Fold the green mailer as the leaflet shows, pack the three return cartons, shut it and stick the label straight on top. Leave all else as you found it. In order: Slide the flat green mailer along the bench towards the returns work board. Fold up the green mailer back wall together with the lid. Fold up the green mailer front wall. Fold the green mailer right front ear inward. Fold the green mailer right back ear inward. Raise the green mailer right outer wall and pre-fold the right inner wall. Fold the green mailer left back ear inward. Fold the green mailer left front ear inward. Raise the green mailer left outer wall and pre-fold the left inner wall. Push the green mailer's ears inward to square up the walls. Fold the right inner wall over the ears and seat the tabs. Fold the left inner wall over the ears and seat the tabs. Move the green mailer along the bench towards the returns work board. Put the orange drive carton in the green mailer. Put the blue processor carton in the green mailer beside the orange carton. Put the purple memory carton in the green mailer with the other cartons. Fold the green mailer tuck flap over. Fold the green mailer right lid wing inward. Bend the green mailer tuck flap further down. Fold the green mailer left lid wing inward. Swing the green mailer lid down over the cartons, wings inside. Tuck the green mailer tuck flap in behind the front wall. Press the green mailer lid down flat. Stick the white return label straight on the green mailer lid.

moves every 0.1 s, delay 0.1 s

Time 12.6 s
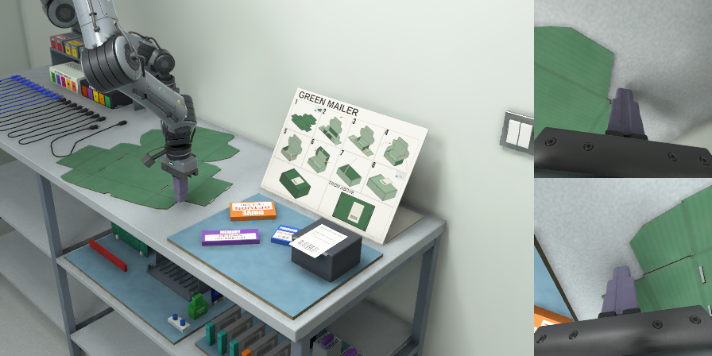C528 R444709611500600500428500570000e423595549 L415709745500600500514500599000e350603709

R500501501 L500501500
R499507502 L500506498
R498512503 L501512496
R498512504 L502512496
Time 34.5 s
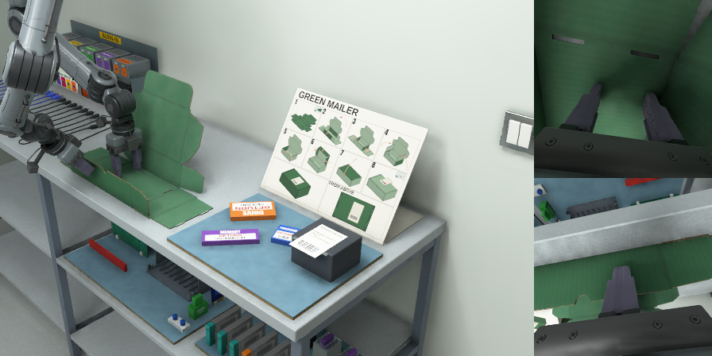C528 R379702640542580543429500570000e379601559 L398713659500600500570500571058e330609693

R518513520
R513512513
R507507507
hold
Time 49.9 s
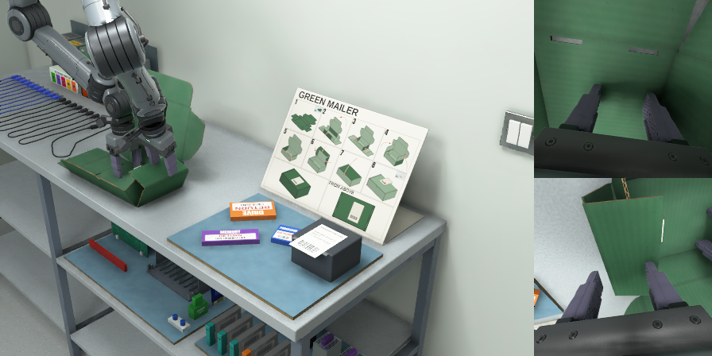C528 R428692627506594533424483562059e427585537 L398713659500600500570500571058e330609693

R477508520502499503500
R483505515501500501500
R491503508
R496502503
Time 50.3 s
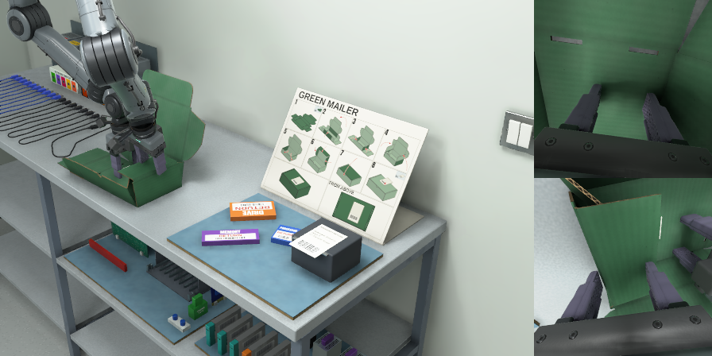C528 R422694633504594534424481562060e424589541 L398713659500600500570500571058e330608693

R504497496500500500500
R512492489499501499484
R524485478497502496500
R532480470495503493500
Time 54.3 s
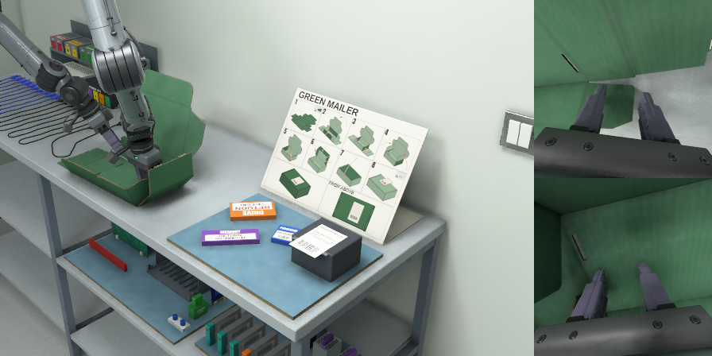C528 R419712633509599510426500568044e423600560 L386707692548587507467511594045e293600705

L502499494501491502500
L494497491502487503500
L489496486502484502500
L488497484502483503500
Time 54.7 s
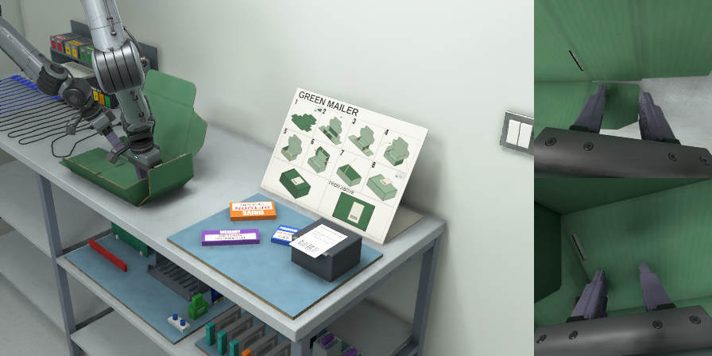C528 R419712633509599510427500568044e423600560 L384706688544588518449507586045e293602696

L491498486501483505500
L496499489500483506500
L497499488498485506500e514505479
L498498483496488507500e513504482
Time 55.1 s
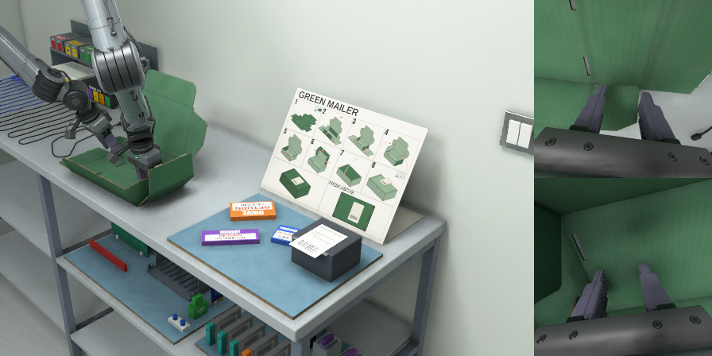C528 R419712633509599510427500568044e423600560 L382705683530591528429502570045e297603685

L502497472492493509500e513504482
L507496462489498508500e512503483
L519497458489502501500e511501484
L528499461491504495500e511501486
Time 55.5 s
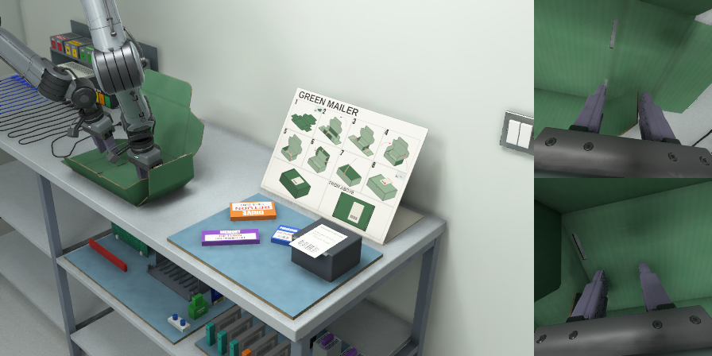C528 R420712634509599510427500569044e423600559 L384703669520596518425503566045e302604677

L534504471492504491500
L536507481492504491500
L531507492495502494500
L522505500
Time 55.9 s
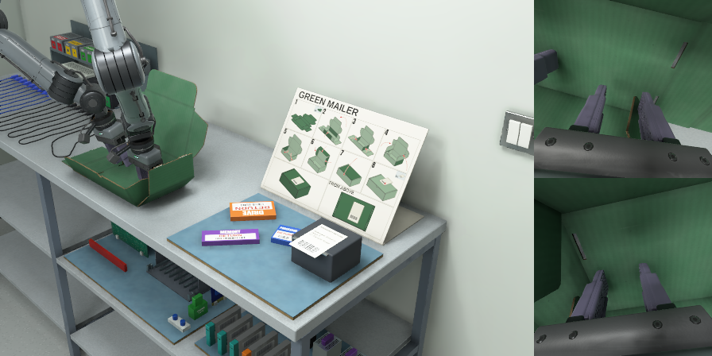C528 R420712634509599510427500569044e423600559 L399706659531595508429517568045e309606673

L510503501499501499500
L500500501
L487498500500500501500
L477495501502499503500
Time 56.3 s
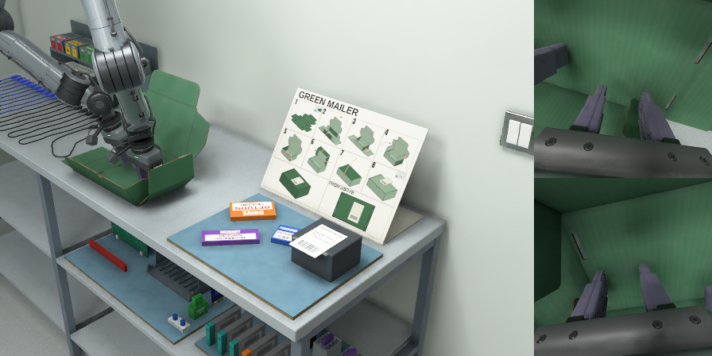C528 R420712634509599510427500569044e423600559 L400706659531595507429518568045e310606673

L468493508504498505500
L461492514506497507500
L456492513505496507500
L456494507503495506500e476493506
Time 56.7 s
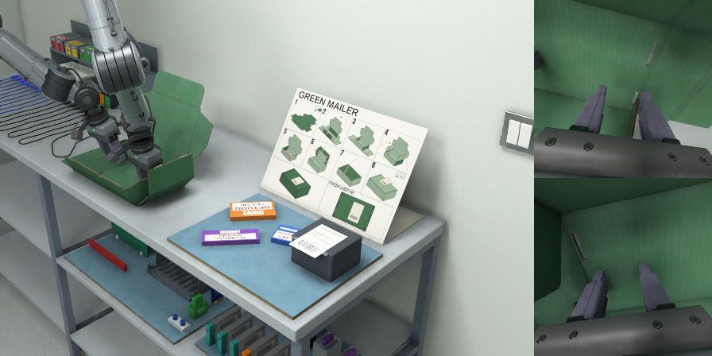C528 R420712634509599510427500569044e423600559 L384702664522596515425507566045e300604675

L464498507498491503500
L474499508493488500500
L478499509491487498500
L480500509490486498500
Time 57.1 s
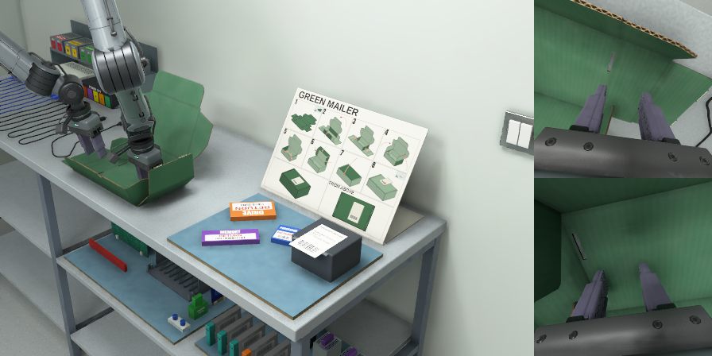C528 R420712634509599510427500569044e423600559 L372701668519598510415511552045e289599675

L481500509490486499500
L480500507490486499500
L477502502490486499500
L475505495491488500500
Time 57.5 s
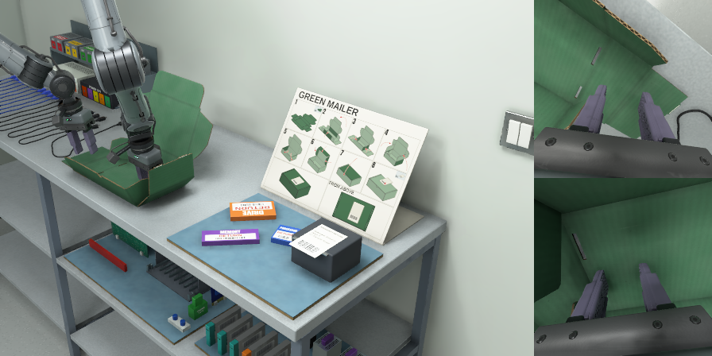C528 R420712634509599510427500569044e423600559 L363702670519598499406518530045e280593670

L477509486494492500500
L483511479
L492509476500500501500
L500506479501503502500
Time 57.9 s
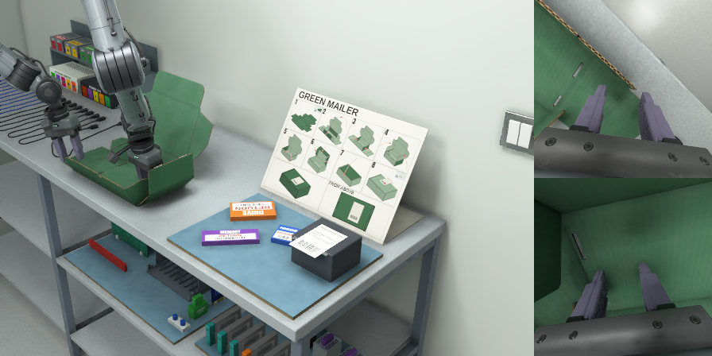C528 R420712634509599510427500569044e423600560 L356706662518598495404519523045e279591666

L506502488502508502500
L507499498503512504500
L506498503504515505500
L506497505504516505500
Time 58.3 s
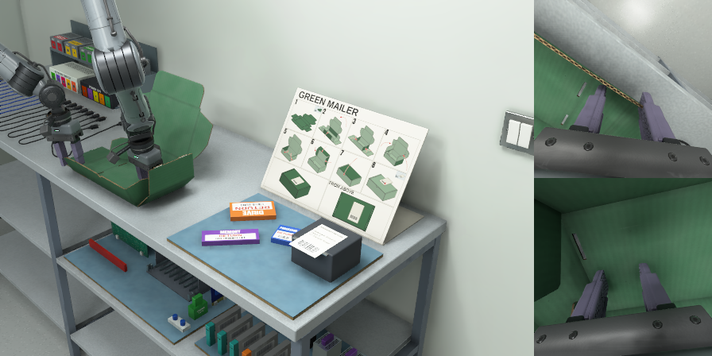C528 R420712634509599510427500569044e423600559 L358706659512599497409513539045e282594668

L507498504505516505500
L509498503505516505500e514512520
L511497503504515505500
L515496503503513504500
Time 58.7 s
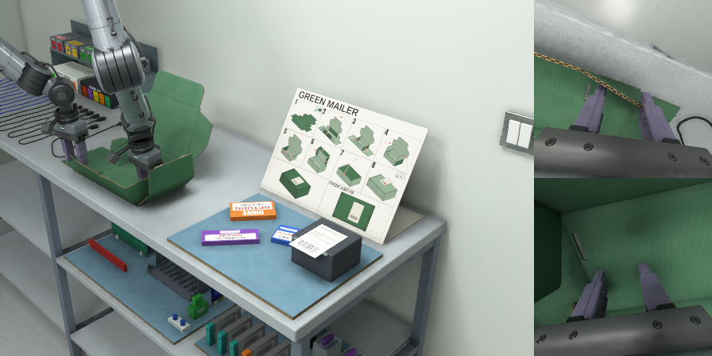C528 R420712634509599510427500568044e423600560 L362704661504600502420502560046e288599676

L527494501501508502500
L539493497499503499500
L546494486496501495500
L542498476493500492500
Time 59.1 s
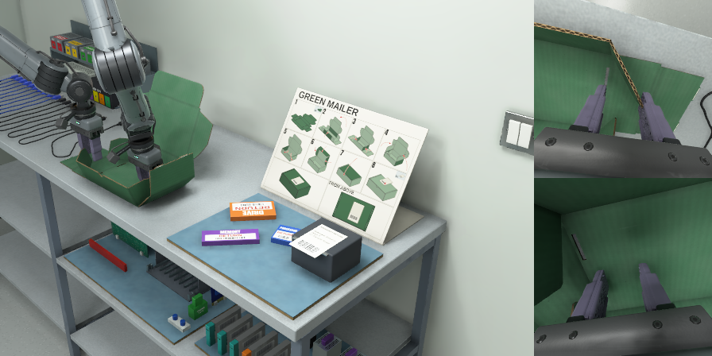C528 R420712634509599510426500568044e423600560 L376701660504600501425502566045e298603676

L534504472492500490500
L525509469492500490500
L514509471495500494500
L505507479
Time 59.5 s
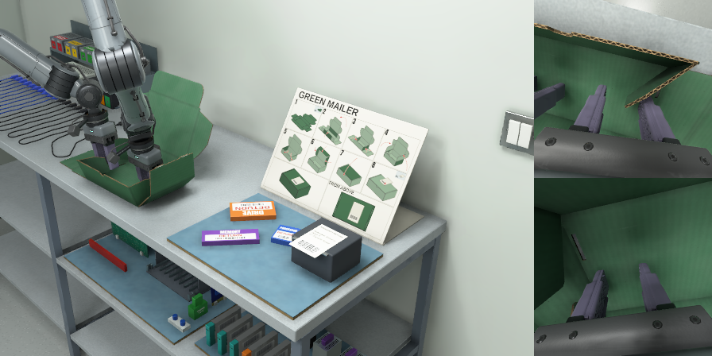C528 R420712634509599510426500568044e423600560 L387704647516598491426518565045e304603667

L501504489499500499500
hold
hold
hold
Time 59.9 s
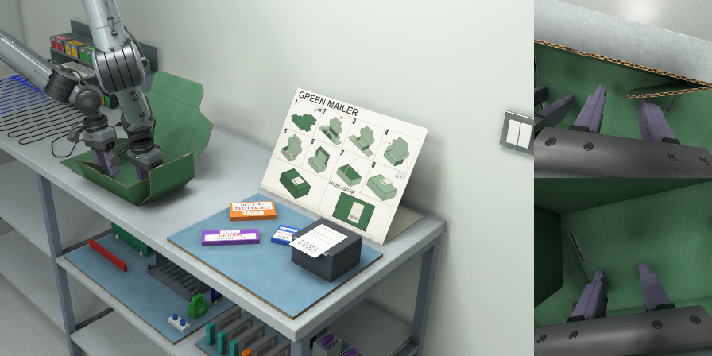C528 R420712634509599510426500568044e423600560 L388705644517598490427519565045e305603666

hold
hold
L498501500
L497501500
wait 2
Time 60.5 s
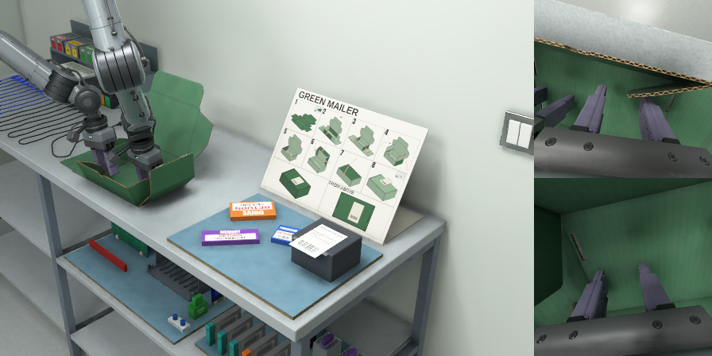C528 R420712634509599510426500568044e423600560 L388705643517598490427519565045e304603666

hold
L497497511501500501500
L494493522502500502500
L485490530505500505500
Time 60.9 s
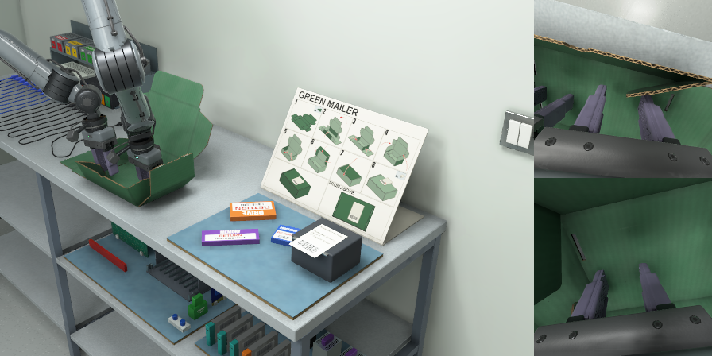C528 R420712634509599510426500568044e423600560 L387704647516598491426518565045e303603668

L477489533507499508500e488502522
L479487538506499508500
L482486541506500506460
L478490541508500503460
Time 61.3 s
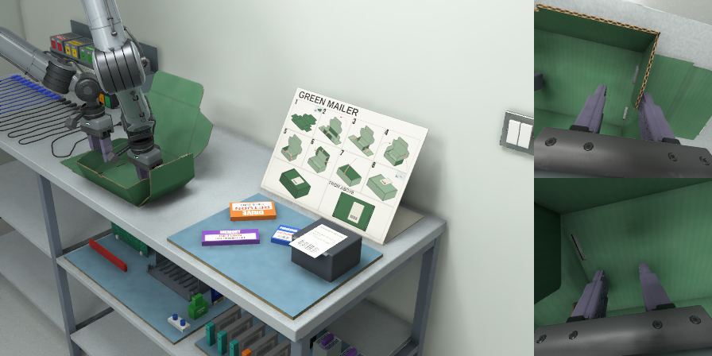C528 R420712634509599510426500568044e424600560 L380698662506600500425505566045e297603678

L470496539510499500460
L466500538511499498500
L465501537512499497469
L466503536511499497500
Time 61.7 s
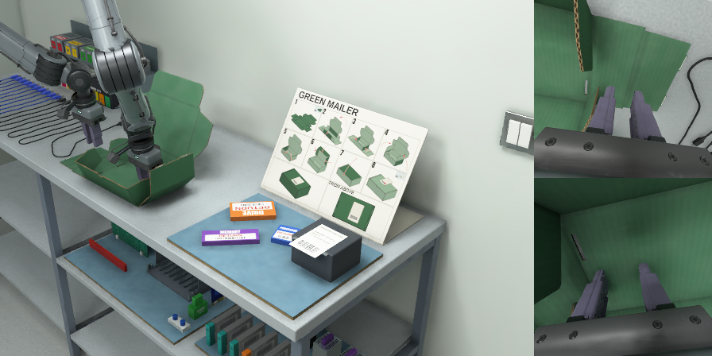C528 R420712634509599510426500568044e424600560 L368697680508599515424496565009e287600690

L468506534510499497500e481489519
L473513528507500498500
L478521521504500499500
L484526514502500500500
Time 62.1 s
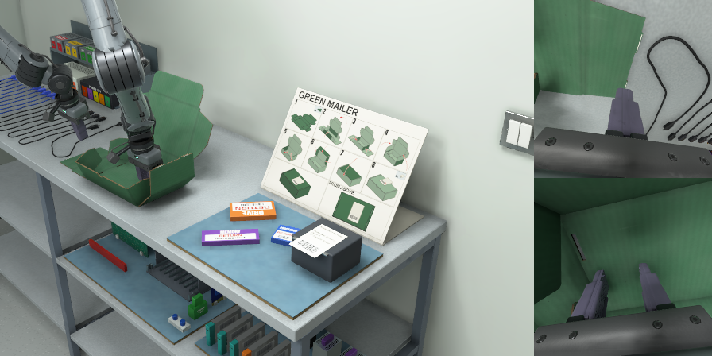C528 R420712634509599510426500568044e424600559 L355701694511596527423491564000e281596695

L489527509
L494522504
L499515500
L503507497
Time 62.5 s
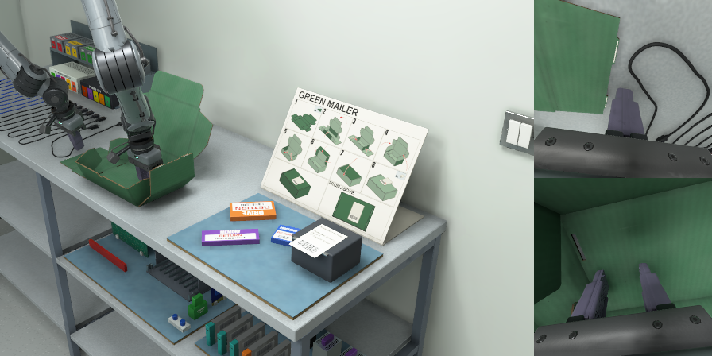C528 R420712634509599510426500568044e424600560 L352712697511595529423490563000e284598694

L504502496
L505501495
L507501494
L506501495
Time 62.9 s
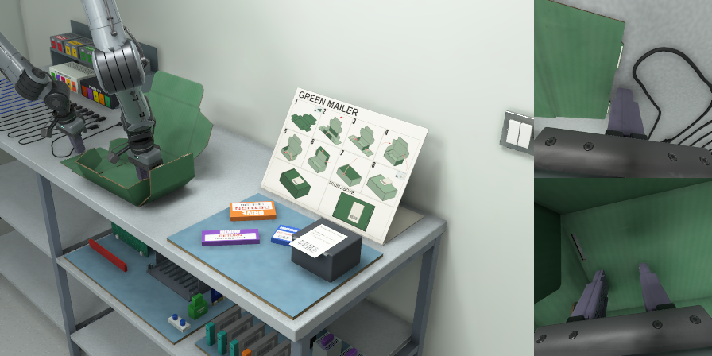C528 R420712634509599510426500568044e424600559 L353712695511595529423489563000e286599692

L504500497500500499500
hold
L501499500
L501498500
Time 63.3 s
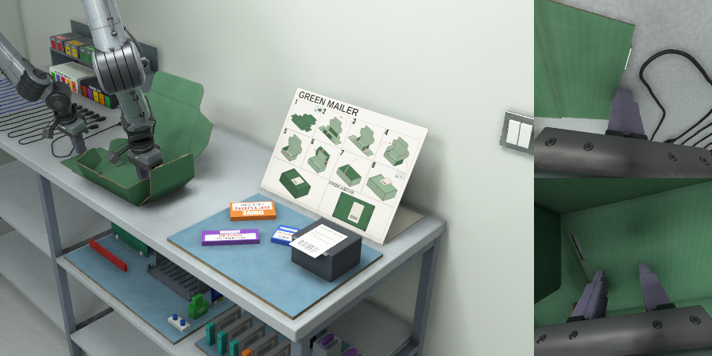C528 R420712634509599510426500568044e424600559 L354712695511595529423489563000e286599692

L501496500
L501493499
L502492499
L503490498
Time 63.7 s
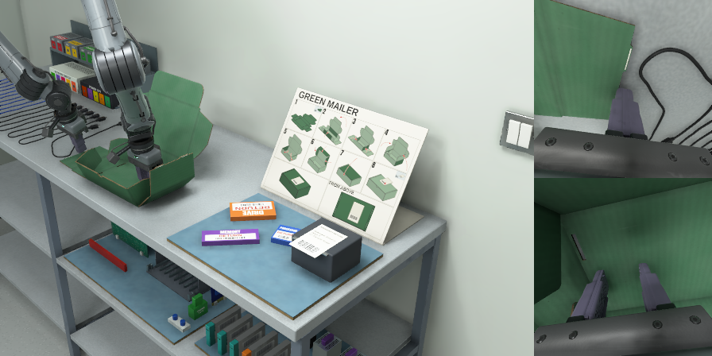C528 R420712634509599510426500568044e424600559 L354710695511595529423489563000e285598693

L504488497499500499500
L506486496496501496500
L508484495494503492500e483489511
L510484493493504490500e482487513
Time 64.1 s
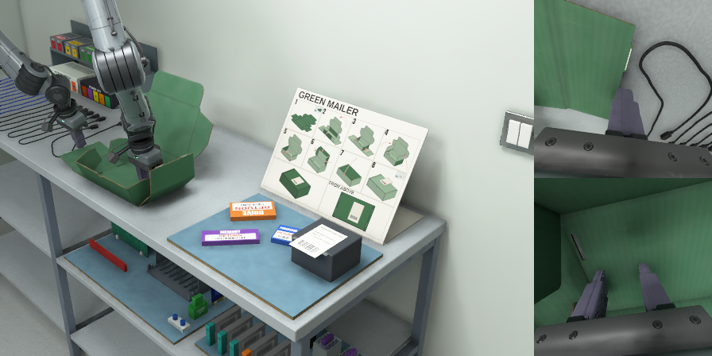C528 R420712634509599510426500568044e424600559 L355705694514596526424494564000e280595695

L511485492492504489500
L509491493494502492500
L505496496
hold
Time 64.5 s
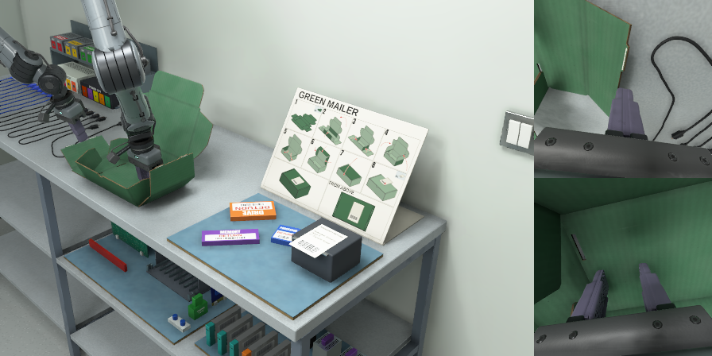C528 R420712634509599510426500568044e424600559 L358701692525595517426507567000e276592698

hold
L510499498500501499500
L518496495500502499526
L524491488500502500500
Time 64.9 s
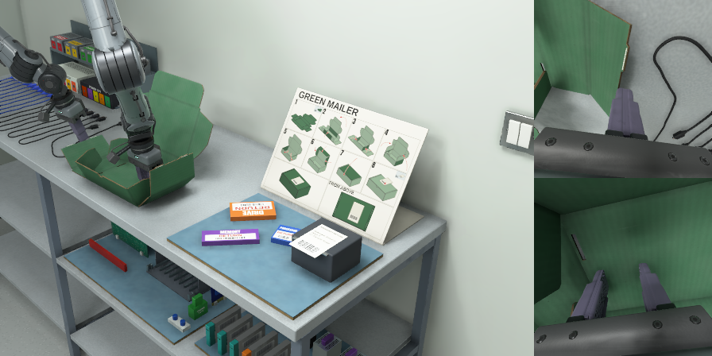C528 R420712634510599510427500568044e424599559 L359700692525595517427507568000e277593698

L523488479500501500540
L520482478501499501540
L519478478501499502540
L523483476500500500540
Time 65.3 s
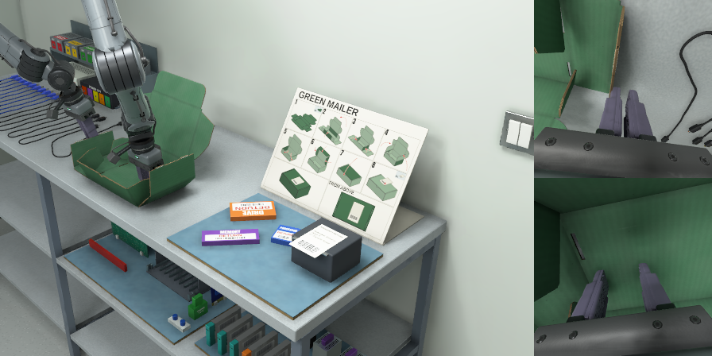C528 R420712634509599510427500568044e424600559 L369693684524595518427505568025e283597693

L527490474498501497528
L528499473495502495500e516508490
L529506474494503494500
L528510475495503494500
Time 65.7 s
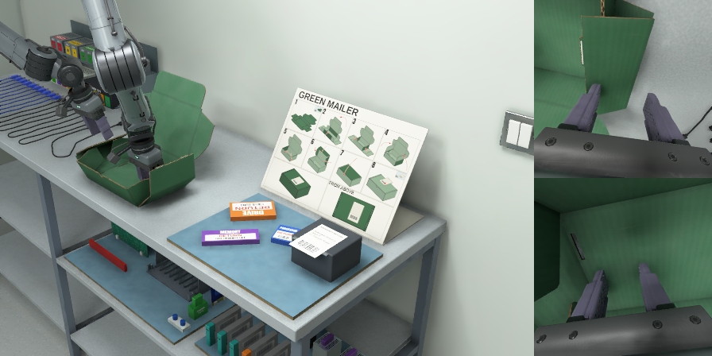C528 R420712634509599510427500568044e424600560 L381690672529595513429512569060e290601688

L528511476496503495500
L522508480
L516505486
L508503493499500500500
